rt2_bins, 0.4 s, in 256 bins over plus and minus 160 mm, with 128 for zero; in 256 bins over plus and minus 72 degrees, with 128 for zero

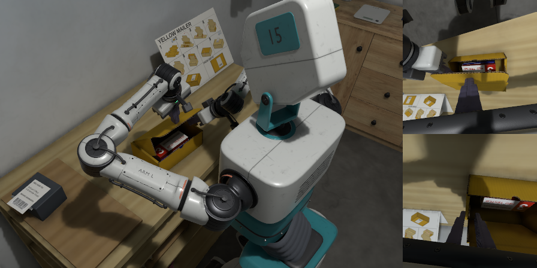R 471 -104 123, 69 0 -72, 2 100 3, 24. L 443 15 220, 22 -26 -94, 1 96 -26, 0. Base. Camera -229 599 1025, 49 -52 -70, -73 -69 0

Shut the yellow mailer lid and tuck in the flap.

0 104 100 150 123 138 141 207 128 128 128 128 128 128 255 128 128 128
